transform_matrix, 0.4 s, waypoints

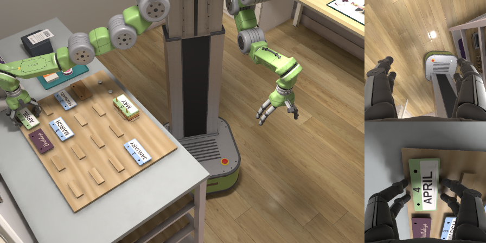R 115 -795 35, 0 0 -100, -50 86 0, 68, tips 18 -42 147, 18 42 146, -18 42 146, -18 -42 147. L 394 234 99, 0 0 -100, 0 -100 0, 126, tips 18 74 147, 18 -74 147, -18 -74 147, -18 74 147. Base. Camera 1338 -324 1285, -64 11 -76, 20 98 -2
right matrix: -0.864 -0.504 -0.002 0.115 -0.504 0.864 0.001 -0.795 0.001 0.002 -1.000 0.035; gripper: 0.068; thumb: 0.018 -0.042 0.147; index: 0.018 0.042 0.146; middle: -0.018 0.042 0.146; ring: -0.018 -0.042 0.147
left matrix: 1.000 -0.001 0.000 0.394 -0.001 -1.000 0.002 0.234 0.000 -0.002 -1.000 0.099; gripper: 0.126; thumb: 0.018 0.074 0.147; index: 0.018 -0.074 0.147; middle: -0.018 -0.074 0.147; ring: -0.018 0.074 0.147
base: 0.000 0.000 0.000

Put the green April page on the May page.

right gripper: 0.058; thumb: 0.018 -0.039 0.147; index: 0.018 0.040 0.146; middle: -0.018 0.040 0.146; ring: -0.018 -0.039 0.147
left matrix: 1.000 -0.001 0.000 0.394 -0.001 -1.000 0.001 0.235 0.000 -0.001 -1.000 0.099
